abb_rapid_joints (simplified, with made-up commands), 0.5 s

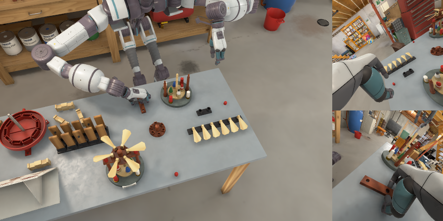R joints 100 74 -78 120 105 -52 -42, 576 -237 0, 0 6 -100, 20 98 6, 13, tips 24 33 133, 26 78 136, 9 54 93. L joints 120 59 -62 128 69 -89 56, 656 194 276, 5 -1 -100, -99 13 -5, 22, tips 21 -28 153, 22 -87 154, 9 -54 93. Torso joints 324. Base. Camera 1475 -479 1299, -50 23 -83, 42 91 0
T_ROB_R: MoveAbsJ [100.0,73.8,-77.8,120.5,105.2,-51.6,-42.4], v10, fine, tool0;
T_ROB_R: g_MoveTo 12.7;
T_ROB_R: Set_thumb [24.1,33.4,133.2];
T_ROB_R: Set_index [26.4,78.4,135.6];
T_ROB_R: Set_middle [8.6,54.4,92.9];
T_ROB_L: MoveAbsJ [119.9,59.5,-61.6,127.7,69.3,-89.4,56.4], v10, fine, tool0;
T_ROB_L: g_MoveTo 22.1;
T_ROB_L: Set_thumb [20.9,-28.2,153.1];
T_ROB_L: Set_index [22.5,-87.2,154.4];
T_ROB_L: Set_middle [8.8,-54.2,93.2];
Set_torso [324.5];
Set_base [0.0,0.0,0.0];

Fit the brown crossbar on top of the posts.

T_ROB_R: MoveAbsJ [105.6,74.2,-79.1,124.3,100.6,-50.6,-28.6], v100, fine, tool0;
T_ROB_R: g_MoveTo 0.0;
T_ROB_R: Set_thumb [25.5,43.7,129.7];
T_ROB_R: Set_index [28.5,68.1,130.8];
T_ROB_R: Set_middle [8.6,53.8,85.8];
T_ROB_L: MoveAbsJ [120.0,59.5,-61.6,127.7,69.4,-89.4,56.4], v10, fine, tool0;
T_ROB_L: g_MoveTo 21.9;
T_ROB_L: Set_thumb [21.0,-28.3,153.1];
T_ROB_L: Set_index [22.5,-87.1,154.4];
T_ROB_L: Set_middle [8.8,-54.2,93.3];
